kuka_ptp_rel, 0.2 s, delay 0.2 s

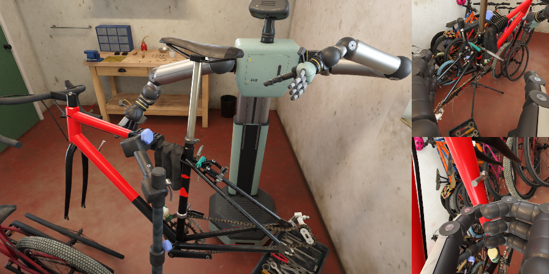R joints 107 -6 105 120 46 -38 2, 469 -657 1168, 53 -58 -62, -73 7 -68, 0, tips 0 0 145, 23 11 108, 0 11 108, -23 11 108. L joints 98 56 -67 137 -44 -5 -161, 467 -11 1398, 44 -82 -36, -90 -41 -16, 126, tips 0 76 145, 23 -74 147, 0 -74 147, -23 -74 147. Torso joints 862. Camera 1336 -249 1744, -83 -3 -55, -4 100 1

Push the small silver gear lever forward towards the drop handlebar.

R: PTP_REL {A1 -1.42, A2 1.38, A3 0.82, A4 -3.12, A5 -1.88, A6 0.24, A7 2.29}
L: PTP_REL {A1 0.01, A2 0.08, A3 0.03, A4 0.09, A5 0.01, A6 0.01, A7 0.05}
